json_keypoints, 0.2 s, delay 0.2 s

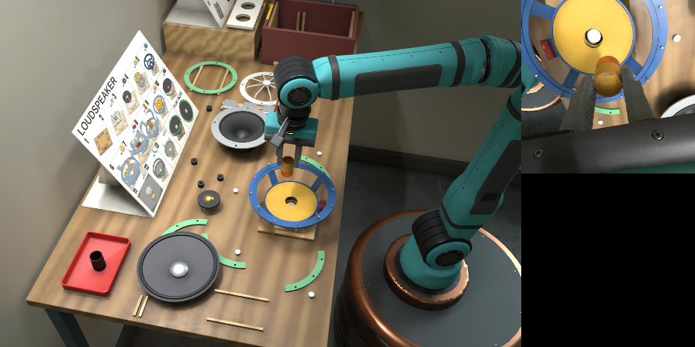R 517 133 1000, 1 0 -100, 100 0 1, 28. Base. Camera 448 965 1848, 11 -67 -73, -98 -18 3
{"arm": {"points": [515.8, 133.6, 1120.1, 492.6, 132.9, 1000.0, 540.6, 133.0, 1000.3]}, "base": [0.0, 0.0, 0.000]}

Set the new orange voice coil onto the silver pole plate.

{"arm": {"points": [498.1, 152.8, 1052.3, 477.1, 153.1, 932.3, 519.3, 153.3, 932.4]}}
